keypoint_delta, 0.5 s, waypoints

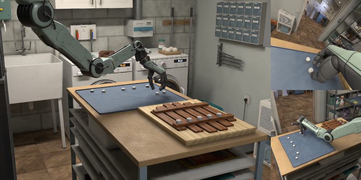R 127 517 1934, 0 100 0, 99 0 -14, 25, tips 19 34 149, 31 78 150, 9 78 150, -13 48 80. Base. Camera 568, 0 27 96, 100 0 0

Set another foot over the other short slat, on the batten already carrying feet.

R501530500496499500505499499t500500500m500500500r500500500
